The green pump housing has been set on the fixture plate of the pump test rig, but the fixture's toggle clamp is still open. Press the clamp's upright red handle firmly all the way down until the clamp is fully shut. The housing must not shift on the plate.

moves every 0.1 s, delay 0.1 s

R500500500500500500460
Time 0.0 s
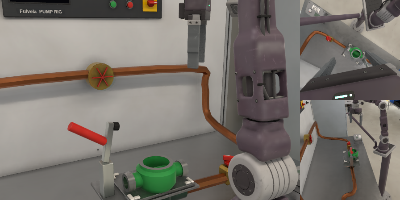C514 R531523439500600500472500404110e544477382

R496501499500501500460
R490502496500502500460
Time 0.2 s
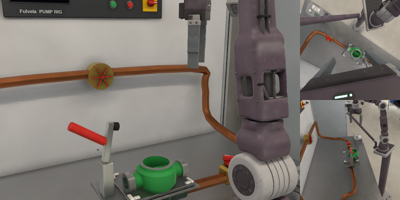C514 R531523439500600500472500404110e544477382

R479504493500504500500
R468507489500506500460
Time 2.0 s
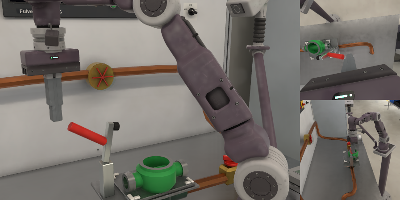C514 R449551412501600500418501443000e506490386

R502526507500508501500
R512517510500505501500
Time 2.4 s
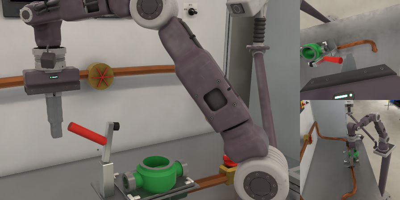C514 R450561415500600500413500452000e505491386

R517493509
R519489510
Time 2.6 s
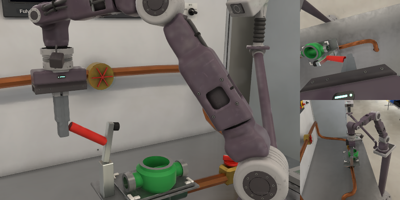C514 R453560416499600500413500451000e507490387

R525489513500501499500
R530489516
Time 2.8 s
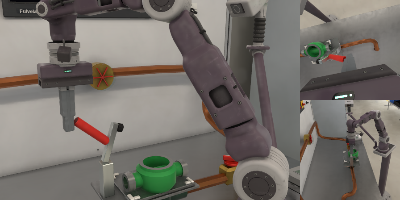C514 R456557418499600500413499451000e510488387

R532491518
R532492518
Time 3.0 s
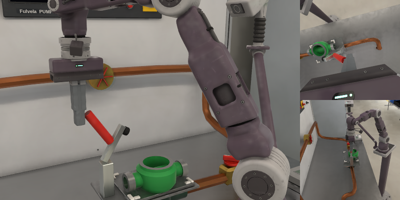C514 R463555422499600500412499452000e514486387

R532495518
R532499517
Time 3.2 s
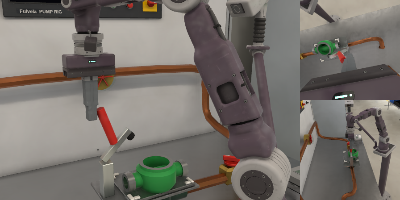C514 R469553425500600500412500452000e518484387

R530502516
R528506515
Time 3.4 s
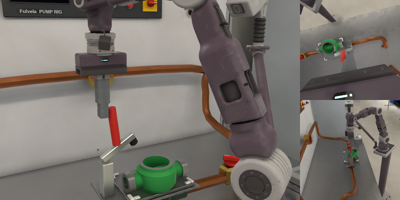C514 R476553429499600500412500452000e522483387

R524508513
R519508511
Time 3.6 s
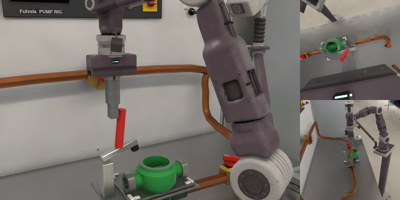C514 R481555432499600500412499452000e524482388

R514507508
R510507505
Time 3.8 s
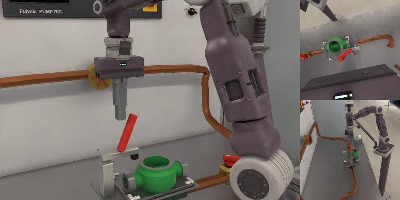C514 R484556434500600500412500452000e526482388

R506504503
R503502502
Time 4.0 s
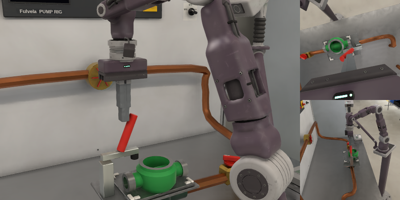C514 R486557435499600500412500452000e527481388

hold
hold
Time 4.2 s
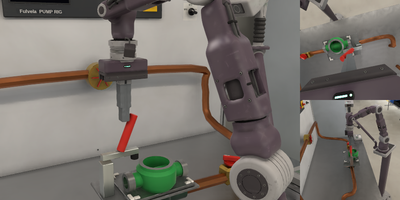C514 R486557435499600500412499452000e527481388

R499497499
R495490497500500499540
R491477495500500499540
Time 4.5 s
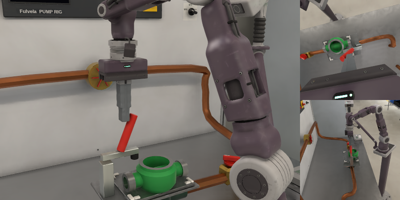C514 R486557434499600500412499452000e527481388

R488467494500500500540
R489461494500500500540
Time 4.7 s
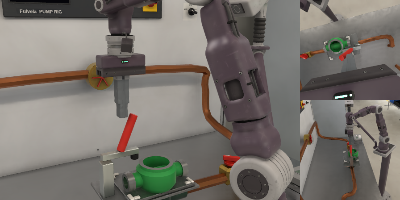C514 R484553434500600500412500452008e526482388

R491461495500500500540
R493470496500500500540
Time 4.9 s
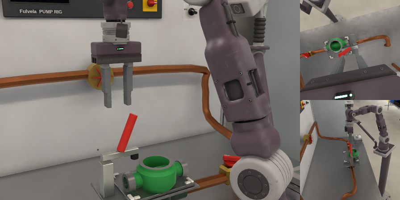C514 R482545432500600500412500452048e526482388

R496480498500500500540
R498490499499500500522
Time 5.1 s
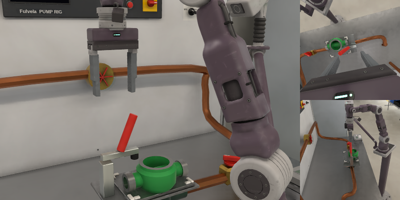C514 R481538432500600501412500452088e524482388

hold
R500500500
